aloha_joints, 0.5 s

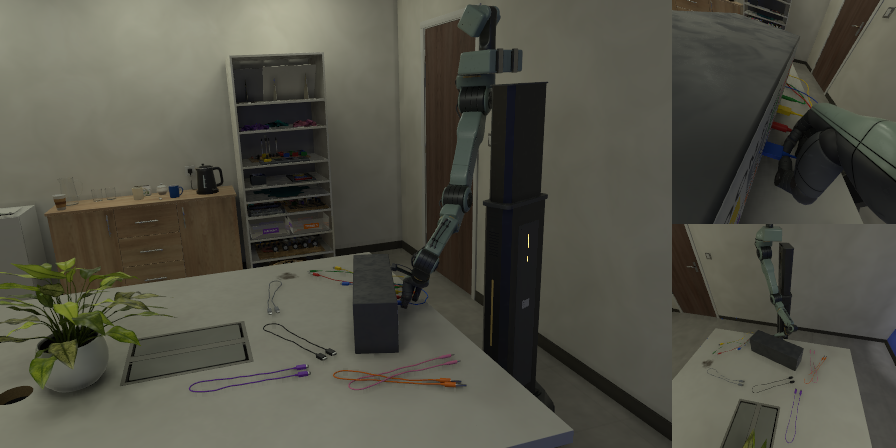R joints -111 25 45 -27 -99 167, 34 458 779, 20 24 -95, 68 -73 -4, 0, tips 20 44 128, 25 65 131, 8 52 87, -13 49 77. Torso joints 781. Base. Camera -1240 1668 1574, 78 -57 -26, -60 -80 -5
[-1.945, 0.440, 0.788, -0.463, -1.720, 2.920, 0.00, 0.020, 0.044, 0.128, 0.025, 0.065, 0.131, 0.008, 0.052, 0.087, -0.013, 0.049, 0.077, 0.781, 0.000, 0.000, 0.000]

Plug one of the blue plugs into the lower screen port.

[-1.952, 0.431, 0.810, -0.459, -1.731, 2.920, 0.04, 0.023, 0.038, 0.129, 0.024, 0.074, 0.130, 0.008, 0.052, 0.088, -0.013, 0.049, 0.079, 0.781, 0.000, 0.000, 0.000]
